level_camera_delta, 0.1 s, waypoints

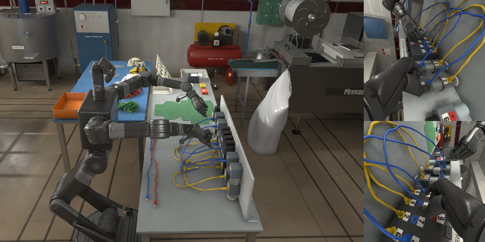R 199 1043 1621, 66 75 -1, -1 3 100, 13, tips 15 27 124, 15 66 125, 6 44 74, -10 40 66, -21 39 59. L 181 978 1897, 65 75 7, -11 0 99, 12, tips 15 -28 125, 16 -66 126, 6 -44 74, -10 -40 66, -21 -39 60. Base. Camera 1181, 1 48 88, 100 -3 0

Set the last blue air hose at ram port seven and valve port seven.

R469469474498516500501t500500500i500500500m500500500r500500500l500500500 L469487509501482500500t500501500i500500500m500501500r500500500l500500500 B500500500
